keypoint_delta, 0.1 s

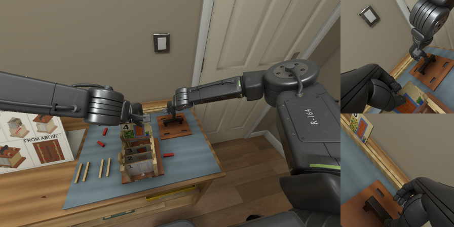R 7 468 468, 0 100 0, -36 0 93, 36, tips 13 15 104, 18 63 105, 3 64 105, -11 64 102, -23 66 92. L -107 336 296, 7 100 6, -1 6 -100, 0, tips 13 -32 105, 17 -45 106, 3 -44 104, -10 -39 102, -23 -41 91. Base. Head -12 44. Camera 563, 0 70 72, 100 0 0

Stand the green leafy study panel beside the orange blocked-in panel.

R500500500499500504502500496t500500500i500500500m500500500l500500500 L488502497514499503514499503t500485495i499510496m500500500r501504498l500501501
